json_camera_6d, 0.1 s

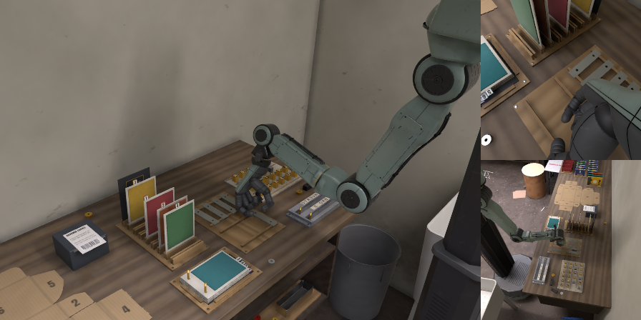R 61 178 1419, 38 93 -4, -82 35 44, 17, tips 22 30 128, 23 81 130, 8 53 89, -13 49 80. Base. Camera 899, 3 -88 -48
{"arm": {"position": [0.061, 0.178, 1.419], "rotation": [-0.425, 0.134, -0.895, -0.824, 0.353, 0.444], "gripper": 0.017, "thumb": [0.022, 0.030, 0.128], "index": [0.023, 0.081, 0.130], "middle": [0.008, 0.053, 0.089], "ring": [-0.013, 0.049, 0.080]}, "base": [0.000, 0.000, 0.000]}

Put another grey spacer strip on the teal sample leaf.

{"arm": {"position": [0.064, 0.173, 1.432], "rotation": [-0.199, 0.144, -0.969, -0.900, 0.365, 0.239], "gripper": 0.017, "thumb": [0.022, 0.031, 0.129], "index": [0.023, 0.082, 0.131], "middle": [0.008, 0.053, 0.090], "ring": [-0.013, 0.049, 0.080]}, "base": [0.000, 0.000, 0.000]}
